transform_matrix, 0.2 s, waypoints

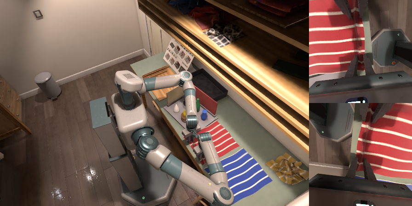R 423 -242 13, 0 0 -100, 99 13 0, 23. L 408 -93 13, 0 0 -100, -99 -14 0, 22. Base. Camera 55 -753 1318, 13 65 -75, 94 -31 -11
right matrix: -0.134 0.991 -0.003 0.423 0.991 0.134 0.000 -0.242 0.000 -0.003 -1.000 0.013; gripper: 0.023
left matrix: 0.136 -0.991 -0.003 0.408 -0.991 -0.136 0.000 -0.093 -0.001 0.003 -1.000 0.013; gripper: 0.022
base: 0.000 0.000 0.000

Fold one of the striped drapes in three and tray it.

right matrix: -0.134 0.991 0.004 0.422 0.991 0.134 0.003 -0.243 0.002 0.004 -1.000 0.009; gripper: 0.016
left matrix: 0.136 -0.991 0.002 0.409 -0.991 -0.136 0.003 -0.093 -0.002 -0.003 -1.000 0.009; gripper: 0.018
